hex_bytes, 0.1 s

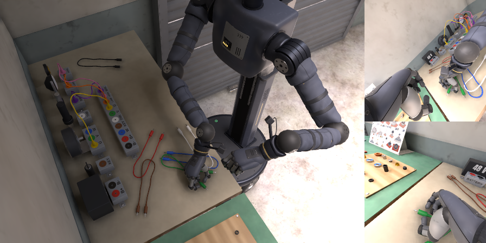R 78 1211 532, 30 90 -33, -74 0 -67, 11, tips 17 29 106, 18 66 108, 6 43 74, -10 40 66, -21 39 60. L 177 1023 516, -27 96 -5, 95 28 14, 12, tips 17 -28 106, 17 -66 107, 7 -43 74, -10 -41 66, -21 -39 59. Base. Camera 1214, 0 82 57, 100 0 0

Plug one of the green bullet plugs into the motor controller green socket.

7ED800820800800800E3E800800800800800800800800800800800800800800800800800800800800800E18800800800800800800800800800800800800800800800800800800
